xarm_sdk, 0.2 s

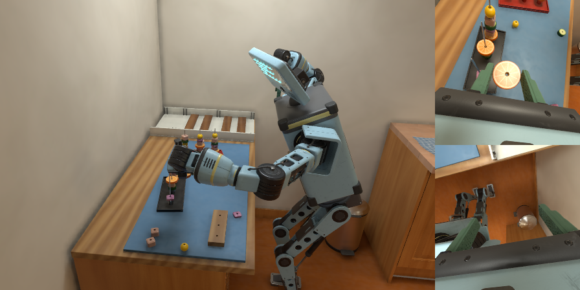R 157 -396 1195, 0 0 -100, 1 -100 0, 110. L 564 340 1069, 7 -71 -70, -99 -10 0, 50. Base. Camera 338 1461 1761, 8 -89 -45, -99 -10 2
right.set_servo_cartesian([157.2, -395.7, 1195.1, 179.9, -0.1, 0.3])
right.set_gripper_position(850)
left.set_servo_cartesian([564.0, 339.6, 1068.6, -179.7, -45.4, -84.4])
left.set_gripper_position(388)
base.move(0.0, 0.0, 0.0)

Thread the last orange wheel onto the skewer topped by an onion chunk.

right.set_servo_cartesian([157.4, -395.8, 1195.1, 179.9, -0.1, 0.3])
left.set_servo_cartesian([597.8, 364.4, 1088.3, -179.4, -45.3, -78.9])
left.set_gripper_position(369)
base.move(-0.1, 0.0, 0.0)
